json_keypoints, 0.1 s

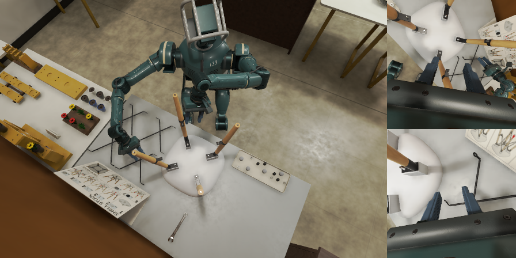R 618 -322 860, 35 44 -83, 50 -83 -23, 42. L 502 -9 1138, 36 -17 -92, 31 -90 29, 50. Base. Camera 918 87 2003, -39 -9 -91, -10 99 -6
{"right": {"points": [575.1, -374.4, 959.0, 602.0, -295.7, 867.0, 633.3, -347.7, 852.8]}, "left": {"points": [458.3, 11.3, 1248.2, 512.6, -41.2, 1148.6, 490.6, 22.4, 1127.9]}, "base": [0.0, 0.0, 0.000]}

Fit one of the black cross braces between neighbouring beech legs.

{"right": {"points": [575.3, -374.3, 958.8, 602.3, -295.6, 866.8, 633.6, -347.6, 852.6]}, "left": {"points": [458.8, 11.5, 1248.0, 513.1, -41.0, 1148.3, 491.0, 22.7, 1127.7]}, "base": [1.6, -21.9, 0.046]}
